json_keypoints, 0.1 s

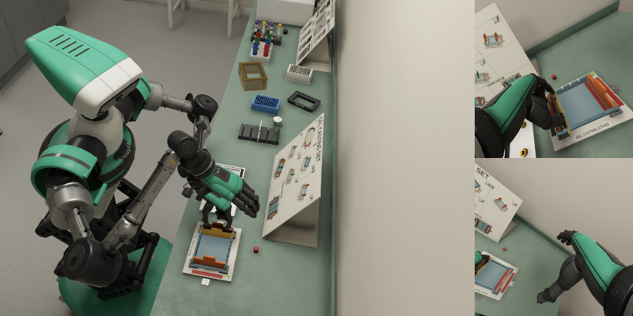R 486 -232 1201, 0 0 -100, 100 0 0, 96, tips 15 -24 116, 21 118 117, 4 119 118, -13 119 114, -28 115 94. L 437 -73 885, 0 -26 -97, -100 2 0, 34, tips 15 -13 124, 15 -80 125, 7 -44 74, -10 -40 66, -22 -39 60. Base. Camera 573 -909 2031, -7 71 -70, 98 16 6
{"right": {"points": [485.3, -232.0, 1321.4, 427.5, -232.0, 1201.3, 543.5, -231.9, 1201.5], "thumb": [14.7, -23.6, 115.7], "index": [20.9, 118.1, 116.5], "middle": [3.5, 118.9, 118.4], "ring": [-12.9, 119.0, 114.3], "little": [-28.4, 115.5, 93.8]}, "left": {"points": [437.5, -42.1, 1001.3, 410.5, -72.8, 885.3, 464.5, -73.8, 885.6], "thumb": [14.6, -12.8, 124.1], "index": [14.8, -80.2, 125.2], "middle": [6.5, -43.5, 73.7], "ring": [-9.9, -40.1, 65.8], "little": [-21.5, -39.2, 59.5]}, "base": [0.0, 0.0, 0.000]}

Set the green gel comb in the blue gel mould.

{"right": {"points": [485.1, -232.1, 1321.7, 427.4, -232.1, 1201.6, 543.4, -232.0, 1201.8], "thumb": [14.6, -23.8, 115.6], "index": [21.0, 118.8, 116.4], "ring": [-12.8, 119.6, 114.0], "little": [-27.7, 115.1, 93.9]}, "left": {"points": [439.1, -34.2, 1031.1, 412.5, -65.3, 915.1, 466.8, -65.4, 915.4], "thumb": [14.8, -13.4, 124.1], "index": [14.8, -80.4, 125.2], "middle": [6.5, -43.5, 73.8], "little": [-21.3, -39.3, 59.7]}, "base": [-0.1, 0.0, 0.000]}
